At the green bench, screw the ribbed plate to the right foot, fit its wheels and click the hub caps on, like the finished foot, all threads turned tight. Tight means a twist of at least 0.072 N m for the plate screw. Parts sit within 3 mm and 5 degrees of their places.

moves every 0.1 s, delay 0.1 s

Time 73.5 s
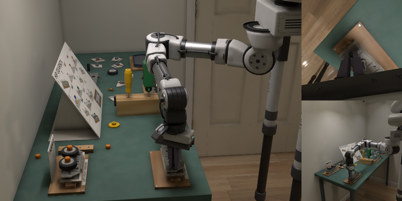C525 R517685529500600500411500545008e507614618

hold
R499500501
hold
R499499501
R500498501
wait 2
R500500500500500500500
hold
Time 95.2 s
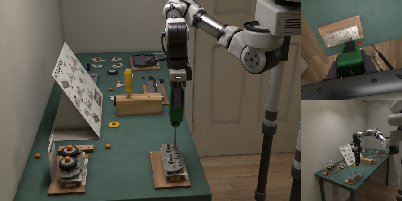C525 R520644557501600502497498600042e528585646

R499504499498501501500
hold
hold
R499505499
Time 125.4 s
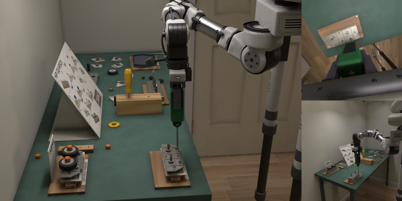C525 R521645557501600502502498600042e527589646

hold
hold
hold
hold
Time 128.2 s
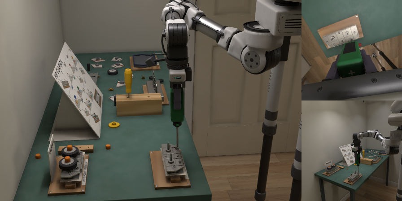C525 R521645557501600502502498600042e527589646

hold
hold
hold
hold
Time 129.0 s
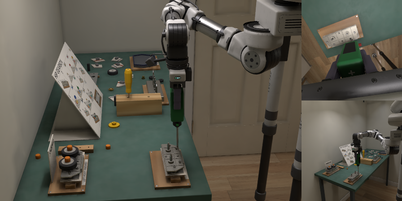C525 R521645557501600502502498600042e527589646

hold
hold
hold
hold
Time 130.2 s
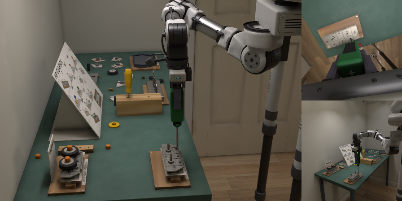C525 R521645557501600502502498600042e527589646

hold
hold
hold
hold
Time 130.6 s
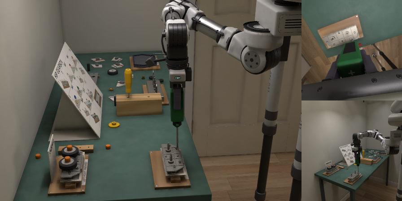C525 R521645557501600502502498600042e527589646

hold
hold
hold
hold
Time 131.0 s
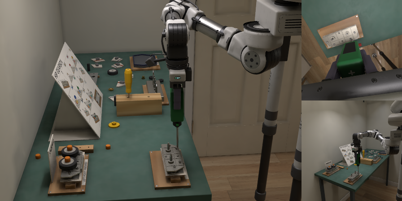C525 R521645557501600502502498600042e527589646

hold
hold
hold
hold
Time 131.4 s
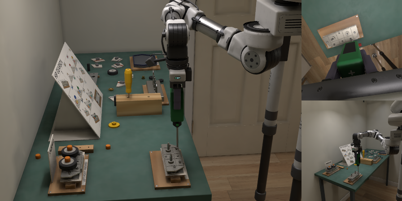C525 R521645557501600502502498600042e527589646

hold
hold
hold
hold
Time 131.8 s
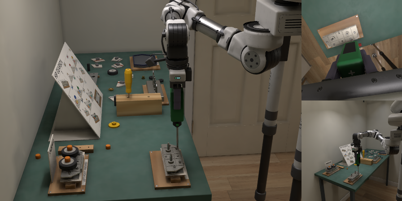C525 R521645557501600502502498600042e527589646

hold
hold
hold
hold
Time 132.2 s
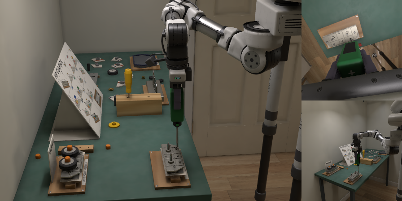C525 R521645557501600502502498600042e527589646

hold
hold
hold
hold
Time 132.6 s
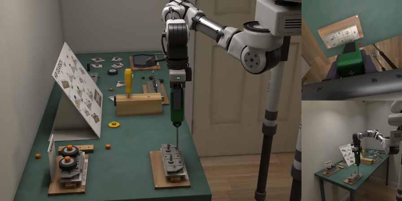C525 R521645557501600502502498600042e527589646

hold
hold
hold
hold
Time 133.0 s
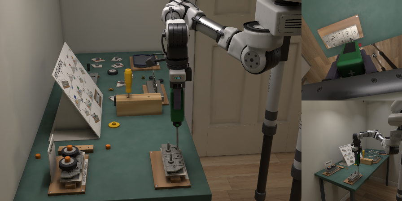C525 R521645557501600502502498600042e527589646

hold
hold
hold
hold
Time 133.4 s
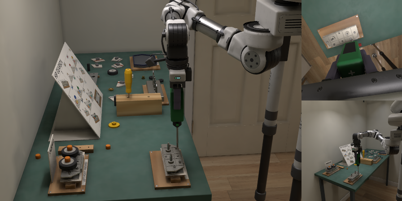C525 R521645557501600502502498600042e527589646

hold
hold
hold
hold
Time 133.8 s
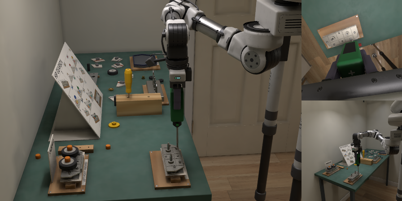C525 R521645557501600502502498600042e527589646

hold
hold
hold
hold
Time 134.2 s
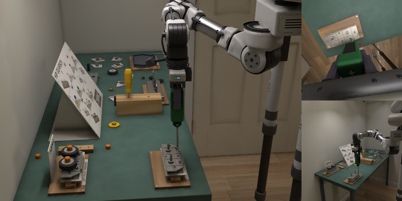C525 R521645557501600502502498600042e527589646

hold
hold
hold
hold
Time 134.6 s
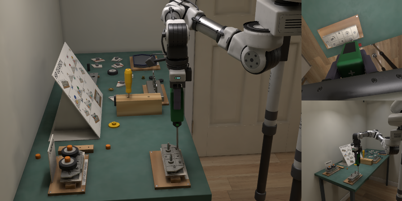C525 R521645557501600502502498600042e527589646

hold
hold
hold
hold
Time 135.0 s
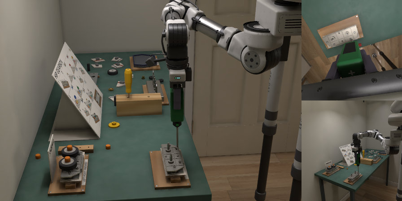C525 R521645557501600502502498600042e527589646

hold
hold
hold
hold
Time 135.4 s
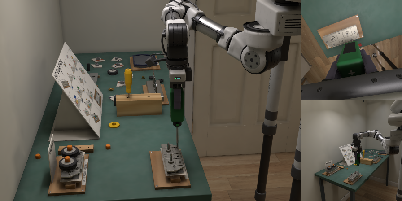C525 R521645557501600502502498600042e527589646

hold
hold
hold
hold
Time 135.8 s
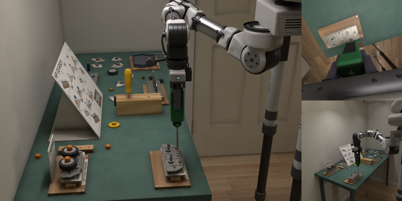C525 R521645557501600502502498600042e527589646

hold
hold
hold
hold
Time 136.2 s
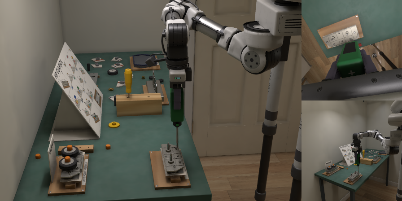C525 R521645557501600502502498600042e527589646

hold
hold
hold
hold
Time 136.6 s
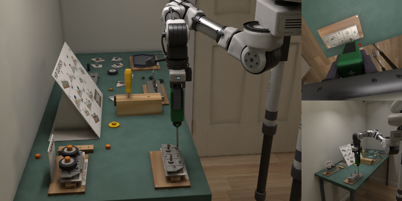C525 R521645557501600502502498600042e527589646

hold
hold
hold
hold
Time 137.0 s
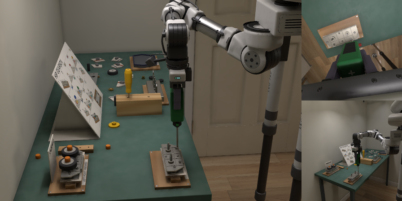C525 R521645557501600502502498600042e527589646

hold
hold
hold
R499499498498496501500
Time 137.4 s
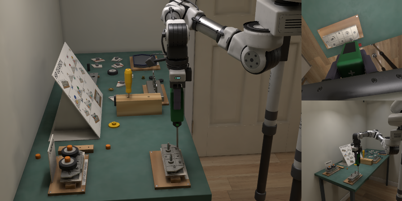C525 R521645557501600502502498600042e527589646

R499495498498493501500
R499489498498494501500
R499486498
R499492499498499502500
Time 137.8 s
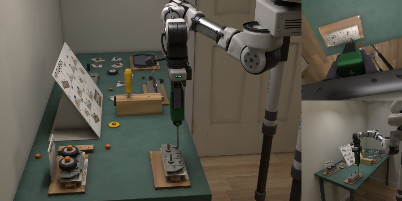C525 R520643557501600501496499600042e527589646

R499499499499500502500
R499502499
hold
hold
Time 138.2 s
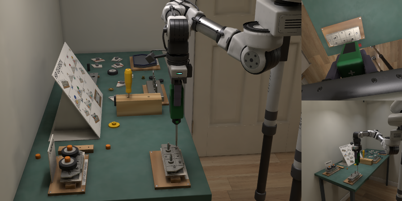C525 R520642556498600499495500600042e527589647

hold
R500501501
R500503502
R500504503
R500504502
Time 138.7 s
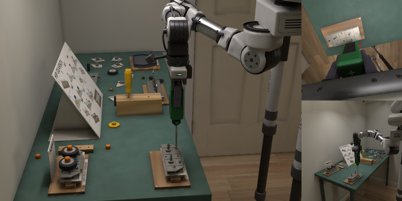C525 R520643557498600500495500600042e527589647

R500504500
R500505500
R500506500
R500505500500501500500
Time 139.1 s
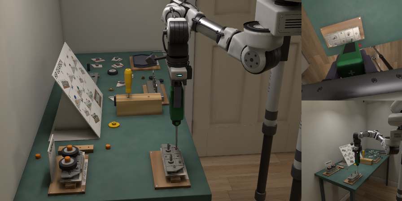C525 R520643557498600499495501600042e527590648

hold
R500504500
hold
hold
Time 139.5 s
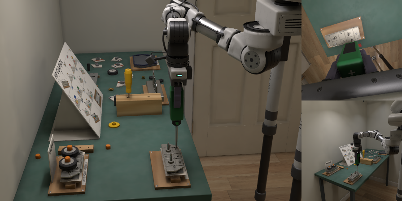C525 R520643557498600499496501600042e527590648

hold
R500504500
hold
R500504500500501500500
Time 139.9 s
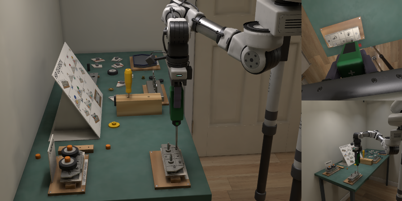C525 R520644557498600499496501600042e527590648

hold
hold
R499504500
hold
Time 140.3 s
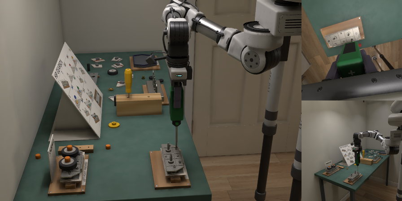C525 R520644557498600499497501600042e527590648

R500504500
R500504500
hold
R500505500500501500500
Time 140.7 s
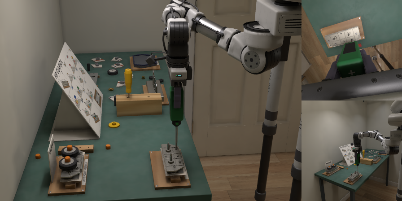C525 R520644557498600499497501600042e527591648

R500504500
hold
hold
hold
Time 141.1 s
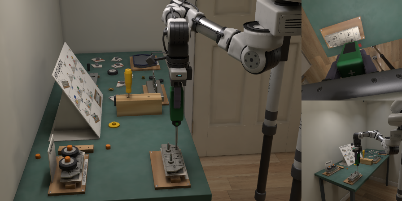C525 R520644557498600499498501600042e527591648

R500504500
R500504500501501500500
hold
R499504500
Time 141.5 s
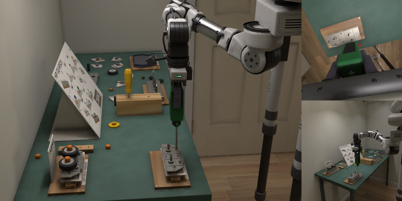C525 R520644557498600499499501600042e527591648

hold
hold
R500505500
hold
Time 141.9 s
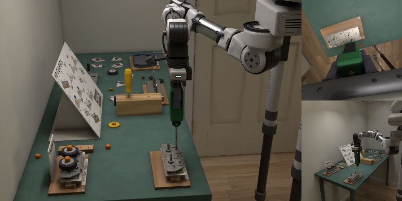C525 R520644557498600499499501600042e527591648

R500504500
R500504500500501500500
hold
hold
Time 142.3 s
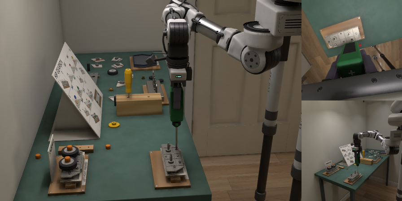C525 R520644557498600499499501600042e527591648

R500504500
hold
R499504500
hold
